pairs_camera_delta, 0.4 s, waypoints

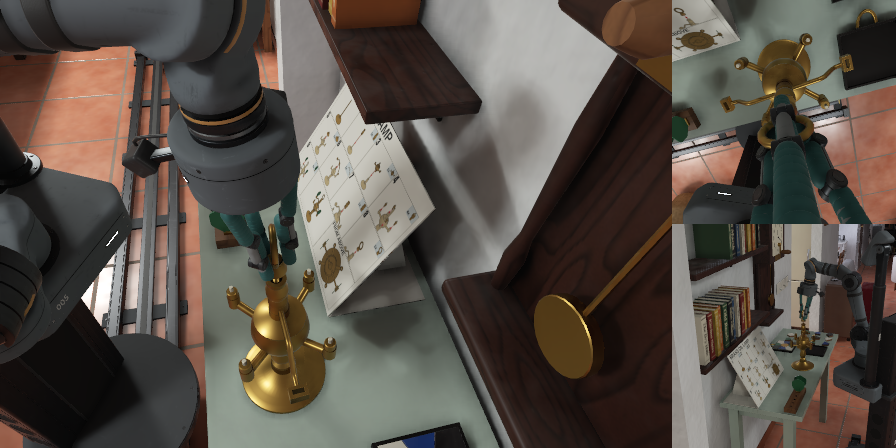R -73 38 507, 6 61 79, 64 58 -49, 21. Base. Camera 726, 5 -66 -75

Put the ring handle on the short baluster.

position x=-1 y=+3 z=+3 grip=-11
